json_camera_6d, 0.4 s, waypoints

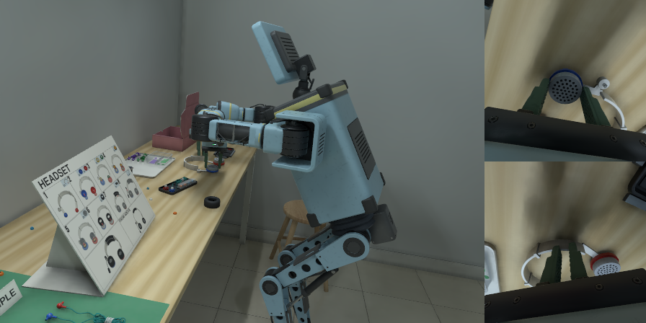R -204 -41 1878, -2 100 8, 91 -2 41, 14. L -136 18 1735, -10 95 30, -99 -5 -16, 51. Base. Camera 586, 10 -95 -30
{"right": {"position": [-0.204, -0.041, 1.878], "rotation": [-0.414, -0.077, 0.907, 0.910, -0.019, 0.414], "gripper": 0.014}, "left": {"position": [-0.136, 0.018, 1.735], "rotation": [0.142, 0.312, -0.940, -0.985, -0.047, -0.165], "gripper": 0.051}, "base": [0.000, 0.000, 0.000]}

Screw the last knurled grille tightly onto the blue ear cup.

{"right": {"position": [-0.204, -0.037, 1.878], "rotation": [-0.414, -0.074, 0.907, 0.910, -0.025, 0.413], "gripper": 0.014}, "left": {"position": [-0.137, 0.019, 1.735], "rotation": [0.141, 0.313, -0.939, -0.985, -0.049, -0.164], "gripper": 0.066}, "base": [0.000, 0.000, 0.000]}
